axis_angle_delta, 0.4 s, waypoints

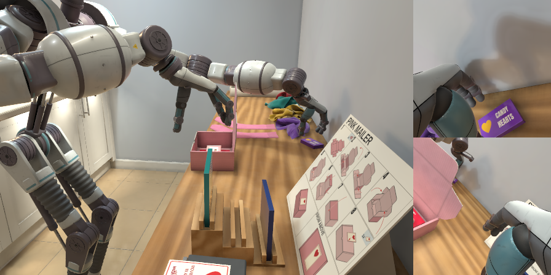R 606 -249 235, 7 4 -100, 90 42 8, 119, tips 22 -14 152, 29 130 154, 6 130 154. L 1000 272 64, -7 11 -99, -88 -48 1, 76, tips 21 -10 153, 30 -106 155, 6 -106 155. Base. Camera 752 -1095 476, -15 94 -32, 99 15 -1

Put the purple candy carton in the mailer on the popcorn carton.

right position: -0.1 0.0 0.0; rotation: 0.80 -0.57 0.21 0.1; thumb: 0.0 0.0 0.0; index: 0.0 0.0 0.0; middle: 0.0 0.0 0.0
left position: 0.1 0.0 -4.7; rotation: 0.20 -0.98 -0.08 0.5; gripper: 7.5; thumb: 0.0 0.0 0.0; index: 0.0 0.0 0.0; middle: 0.0 0.0 0.0
base: 0.0 0.0 0.0
